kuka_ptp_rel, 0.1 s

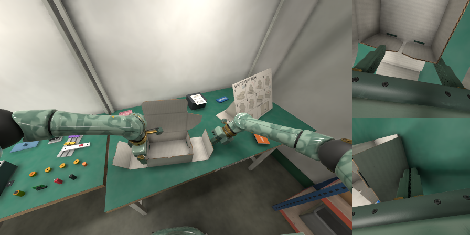R joints 63 48 -82 76 130 -66 26, 494 -215 22, -3 62 -79, 3 -79 -62, 2. L joints 92 31 -109 107 95 -83 18, 449 118 83, 12 1 -99, -99 -5 -12, 98. Torso joints 326. Base. Camera 148 -8 586, 71 -6 -70, -8 -100 0

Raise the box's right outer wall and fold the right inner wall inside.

R: PTP_REL {A1 0.76, A2 0.47, A3 0.01, A4 1.60, A5 -0.26, A6 -0.05, A7 1.53}
R: GRIP(6.1)
L: GRIP(98.0)
